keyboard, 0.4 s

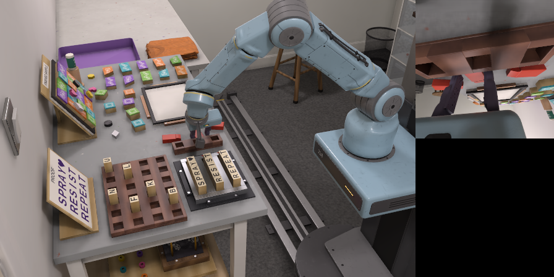R -65 788 1123, -13 94 32, -93 0 -36, 37. Base. Camera 794, -2 58 81, 100 3 0

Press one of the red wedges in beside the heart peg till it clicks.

> d2 f6 w1
